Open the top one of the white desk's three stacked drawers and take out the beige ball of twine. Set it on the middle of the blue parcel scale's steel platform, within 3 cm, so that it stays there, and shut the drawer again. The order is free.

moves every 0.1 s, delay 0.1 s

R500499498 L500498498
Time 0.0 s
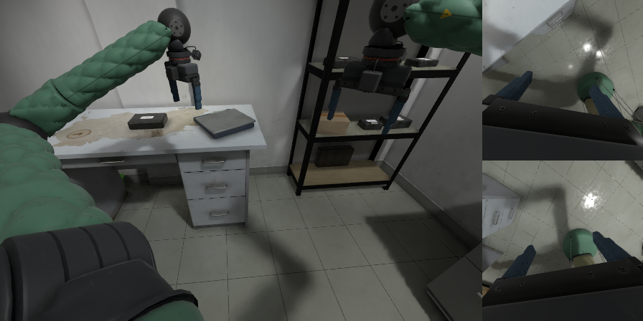C536 R569553352500600500576500435110e653516260 L454561409500600500576500435110e355560355

R500497498 L500496498
R500493499e498497505 L500493499e501492502
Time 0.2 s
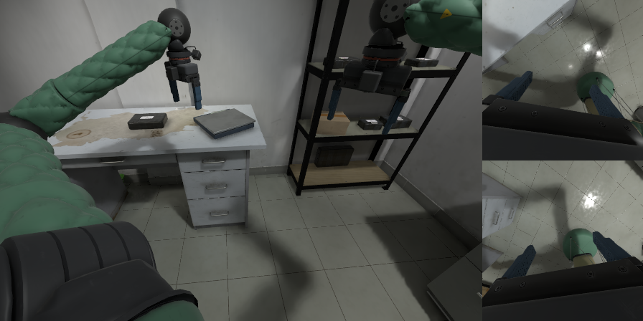C536 R569553351500600500576499435110e653516260 L454560409500600500576500435110e355560355

R500487499e498491505 L500487499e501486501
R500482498e498485505 L500481498e501480501
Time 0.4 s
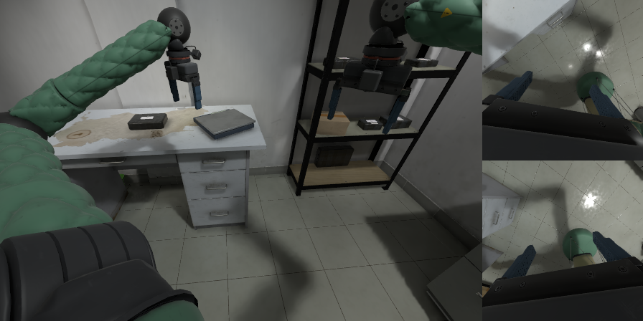C536 R569553352500600500576499435110e653516259 L454561409500600500576500435110e355560354

R500478498e498482505 L500477498e501477502
R500472498e497478505 L500472498e502473502
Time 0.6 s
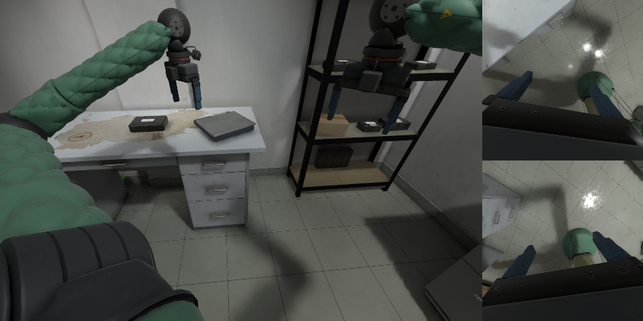C536 R569553351500600500576499435110e653516259 L454561409500600500576500435110e355560355

R500468498e496477505 L500468498e503471503
R500473498e497480505 L500473498e502474503
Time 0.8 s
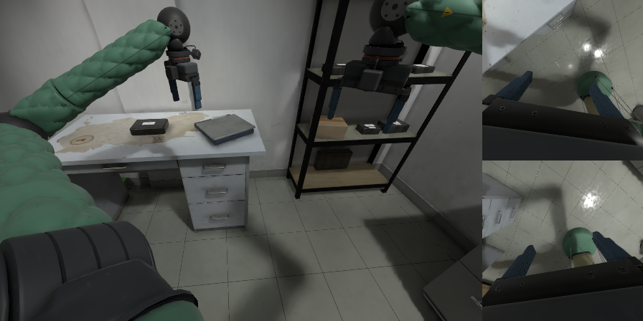C536 R569552351500600500576499435110e653516259 L454559409500600500576500435110e355560355

R500476499e497481505 L501474499e502475502
R500479499e497482505 L501477499e502476502
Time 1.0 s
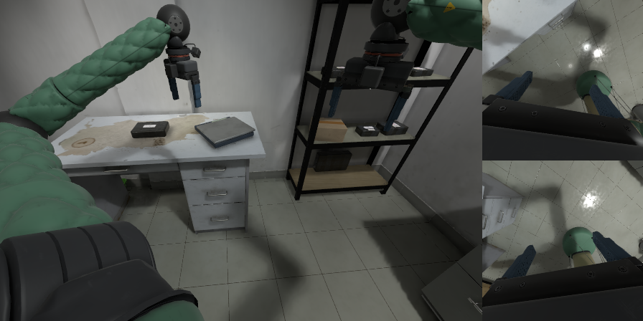C536 R569551351500600500576499435110e653516259 L454559409500600500576500436110e355559355

R500479498e498484505 L500480498e501478502
R500478498e498482505 L500478498e501478501
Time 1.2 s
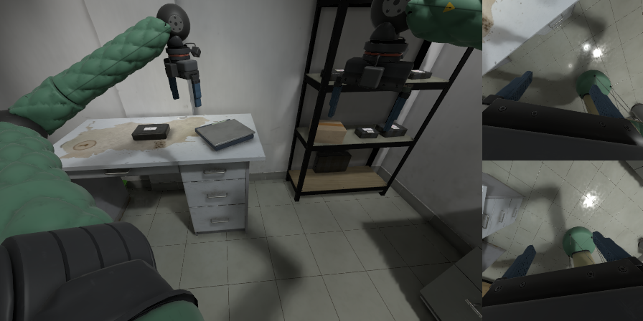C536 R569551351500600500576499435110e653515259 L454559409500600500576500435110e355559355

R500478498e498481505 L500477498e501476501
R500478498e498481505 L500477498e501476501
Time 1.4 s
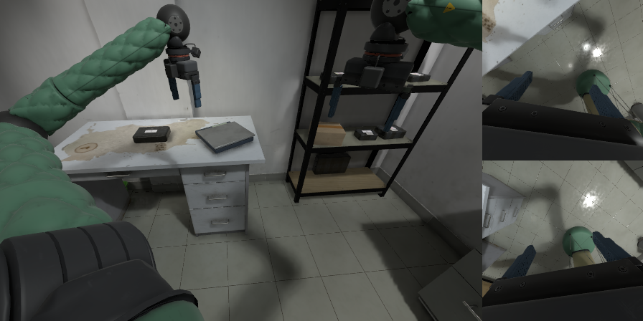C536 R569551351500600500576499435110e653516259 L454559409500600500576500435110e355559355

R500476498e497481505 L500476498e502475502
R500476499e497481505 L500476499e502476502
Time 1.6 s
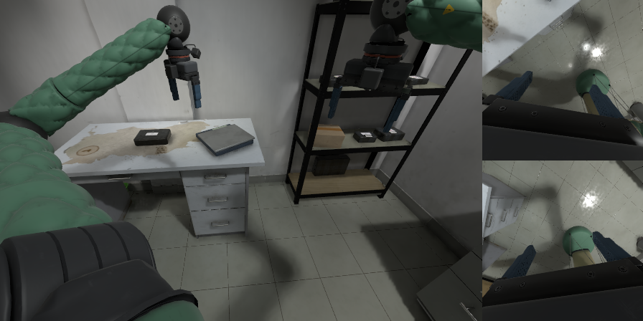C536 R569551351500600500576499435110e653515259 L454559409500600500576500435110e355559355

R500478499e497483505 L501479498e502477502
R500481499e498485506 L500480498e502479502
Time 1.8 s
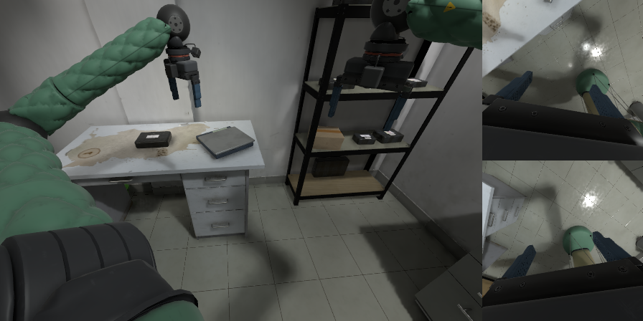C536 R569551351500600500576500435110e653515259 L454559409500600500576500436110e355559355

R500479498e498483505 L500479498e502477502
R500479498e498483505 L500477498e501477502
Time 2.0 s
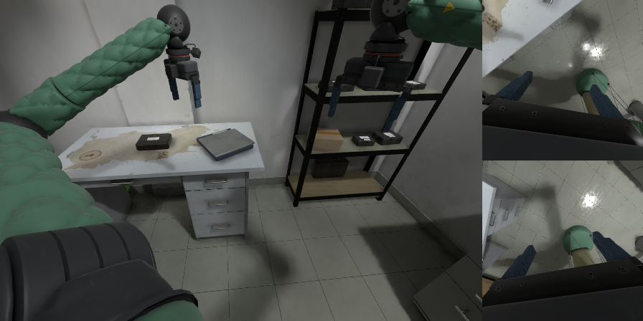C536 R569551351500600500576499435110e653516259 L454559409500600500576500435110e355560354

R500478498e498483505 L501478498e502477502
R500478498e498482505 L500477498e502476502
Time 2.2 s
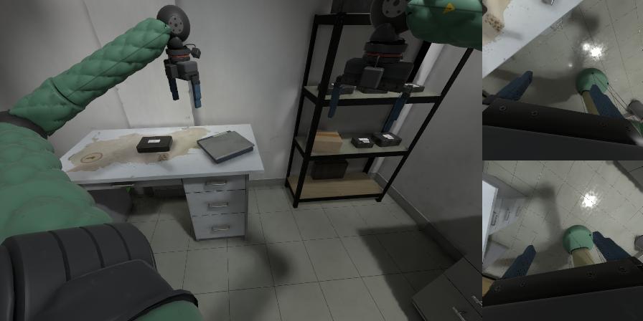C536 R569551351500600500576500435110e653516259 L454559409500600500576500435110e355560355

R500480498e498483505 L500480498e501477501
R500484498e498485505 L500484498e500479501
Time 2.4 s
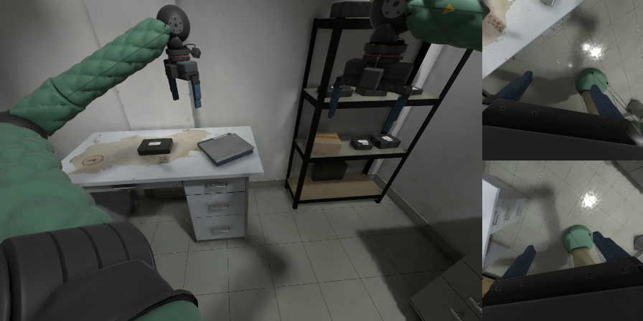C536 R568552351500600500576500435110e653516259 L454559409500600500576500435110e355560354

R500491498e498492506 L500490498e501486501
hold
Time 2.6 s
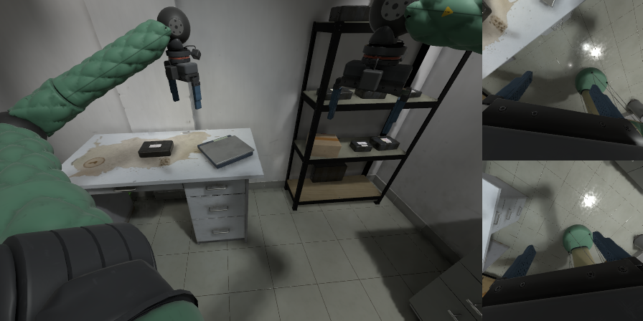C536 R568553351500600500576500435110e653516259 L454561409500600500576500435110e355560354

hold
hold
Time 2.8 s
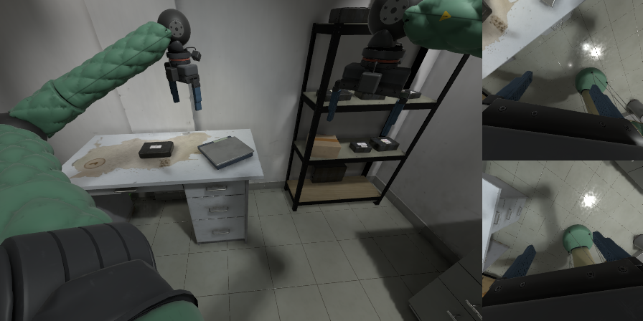C536 R568554351500600500576499435110e653517259 L454561409500600500576500435110e355561354

hold
L500497498
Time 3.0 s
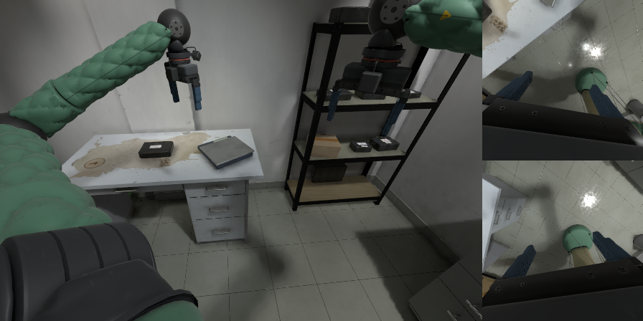C536 R568553351500600500576499435110e653516259 L454561409500600500576500435110e354560354

L500501498501501500460
L501511497504502501460
L501523496507504502460
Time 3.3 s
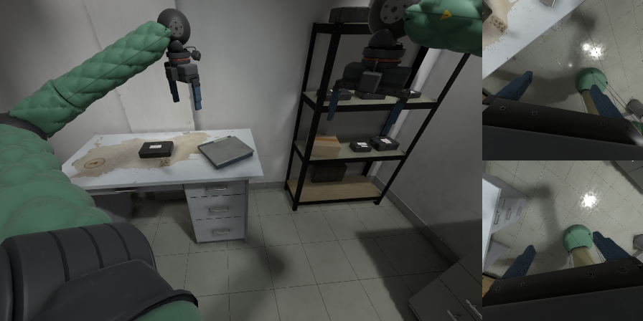C536 R568553351500600500576499435110e653516259 L454562409500600501576501435110e354562353

L502535494510506502460
L502543494512508503461
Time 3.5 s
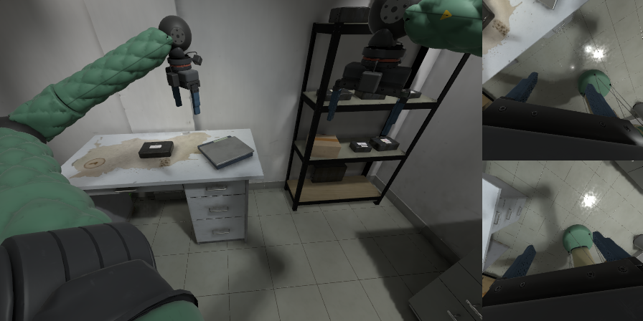C536 R568553351500600500576499435110e653516259 L454568408498600507574506433070e352566351

L502549493513509503500
L502550493514509503500
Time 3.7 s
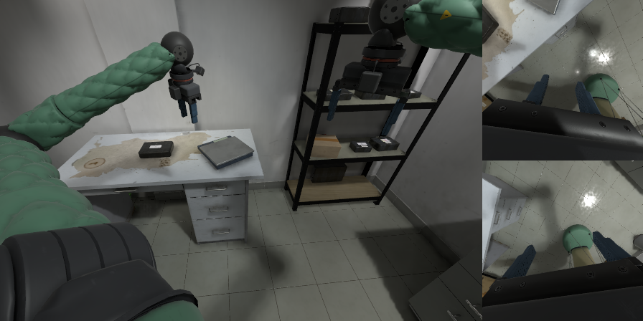C536 R568553351500600500576499435110e653516259 L455578407497599516569514429042e350572348

L503551493514509504500
L503550493514509504500
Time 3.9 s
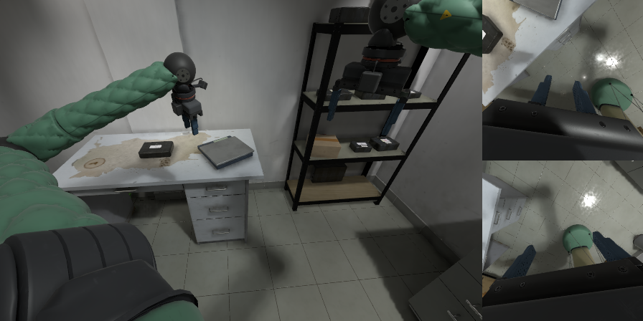C536 R568553351500600500576499435110e653516259 L455589406496596526564523427042e347578343

L503550493514509503500
L503551493515510503500
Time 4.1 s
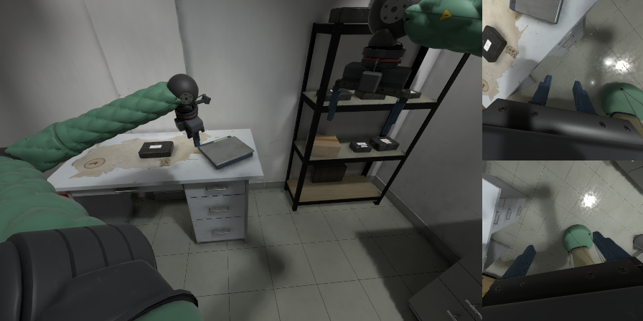C536 R569553351500600500576500435110e653517259 L456600405495593536558532425042e345583338

L503550495515510503500
L502550496514509503500
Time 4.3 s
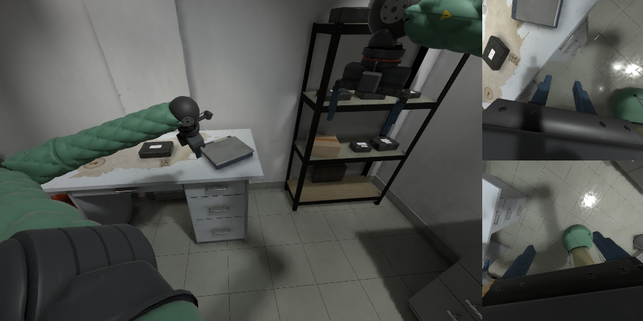C536 R568553351500600500576499435110e653516259 L456611404496589546552541425042e343588333

L502550498514509504500
L502550500515509504500
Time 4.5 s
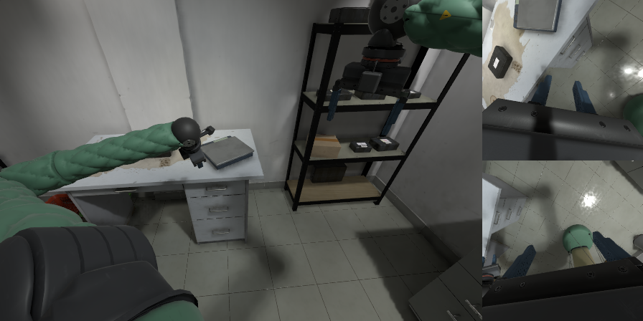C536 R569553351500600500576499435110e653517260 L457622404497584555546550427042e341591329

L502551502515510503500
L502551504515510503500
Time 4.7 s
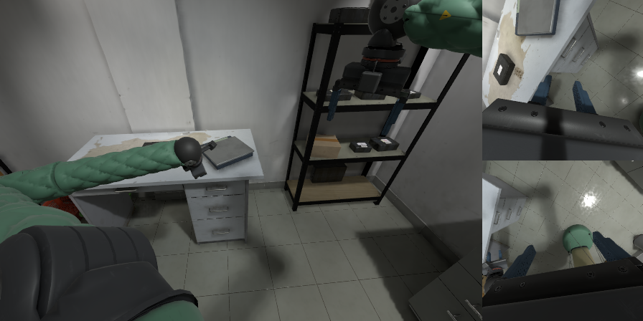C536 R569553352500600500576499435110e653517260 L457633405498577564540559430042e339593325

L501551507516510504500
L501549509516510504500
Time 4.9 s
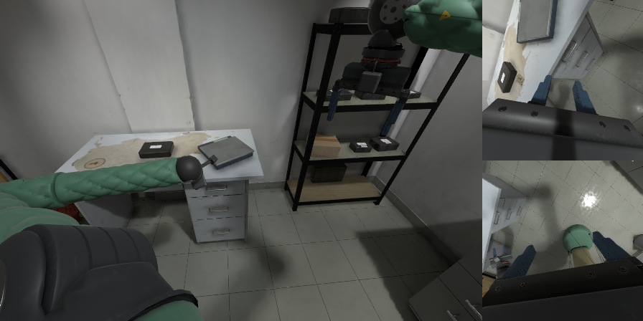C536 R569553352500600500576499435110e653517260 L458644406501570572533567434042e339594324

L500550512515510504500
L500548516515510503500
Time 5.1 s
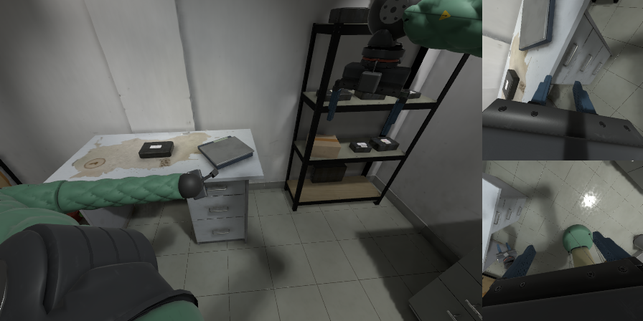C536 R569553352500600500576499435110e653517260 L458655408505561579526576440042e339595324

L499547519515510503500
L498545522515509503500
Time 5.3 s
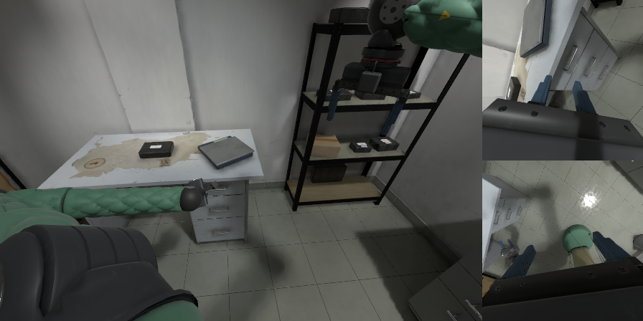C536 R569553352500600500576499435110e653517260 L458665412509552585520582447042e340599323

L498545525515509504500
L498544526515510504500
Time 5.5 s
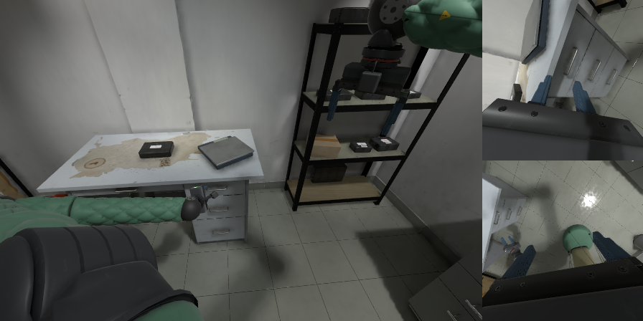C536 R569553352500600500576499435110e653517260 L458675417514543589515588455042e343607321

L498544527515510504500
L499541528514509503500
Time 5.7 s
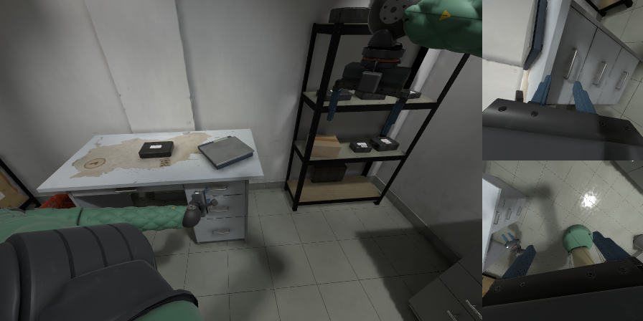C536 R569553352500600500576499435110e653517260 L458684422519534592509593464042e345618317

L500538530513508503500
L502532532510506503500
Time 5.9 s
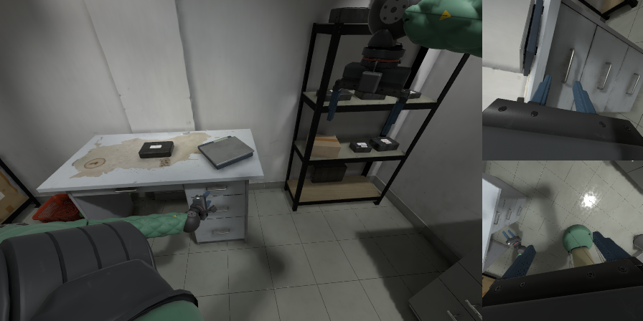C536 R569553352500600500576499435110e654517260 L458693428525525594505596473042e350629313

L505524534507504502500
L507515536505502501500
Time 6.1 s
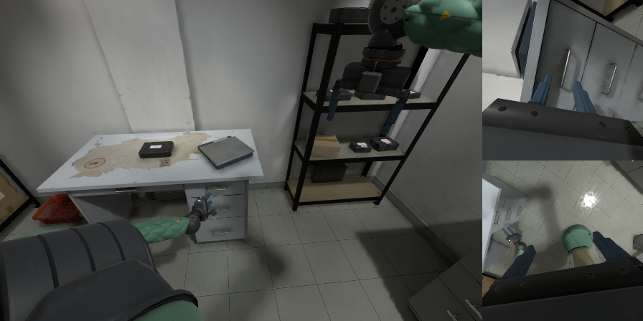C536 R569553352500600500576499435110e653517260 L459700435528520594502598479042e356636312

L508509538
R500498498 L509504535
